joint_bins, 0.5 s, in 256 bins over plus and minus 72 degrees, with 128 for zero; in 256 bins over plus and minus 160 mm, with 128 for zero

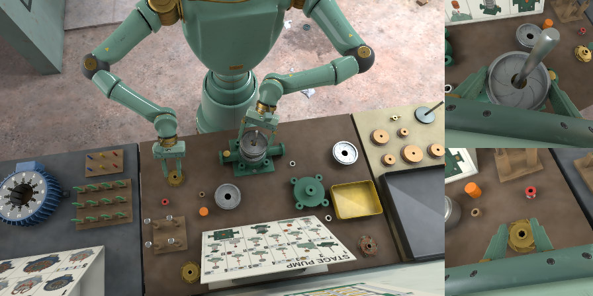R joints 81 60 -97 111 43 -65 -81, 579 -309 62, 71 -6 -70, -8 -100 1, 38. L joints 93 27 -98 115 59 -75 -87, 532 3 139, 61 -35 -71, -49 -87 0, 96. Torso joints 287. Base. Camera 896 -145 1078, -36 3 -93, 14 99 -2

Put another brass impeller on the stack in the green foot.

128 128 128 128 128 128 128 88 124 127 126 126 122 131 128 199 128 128 128 128
